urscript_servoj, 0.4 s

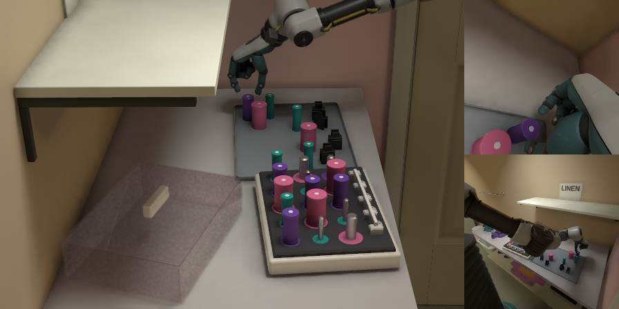R joints -1 55 57 37 -38 38, 328 -737 86, 0 0 -100, 62 -78 0, 22, tips 15 21 124, 15 73 125, 6 44 74, -10 40 66, -22 40 59. Torso joints 435. Base. Camera 1256 706 826, -46 -75 -47, -85 53 -3
servoj([-0.0227, 0.9558, 0.9975, 0.6414, -0.6640, 0.6587])
rq_move(197)
set_thumb([0.015, 0.021, 0.124])
set_index([0.015, 0.073, 0.125])
set_middle([0.006, 0.044, 0.074])
set_ring([-0.010, 0.040, 0.066])
set_little([-0.022, 0.040, 0.059])
set_torso([0.435])
set_base([0.000, 0.000, 0.0000])

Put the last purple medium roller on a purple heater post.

servoj([0.0792, 0.8832, 0.8559, 0.6196, -0.6071, 0.5542])
rq_move(255)
set_thumb([0.015, 0.029, 0.124])
set_index([0.015, 0.063, 0.125])
set_ring([-0.010, 0.041, 0.066])
set_base([0.000, 0.000, 0.0001])
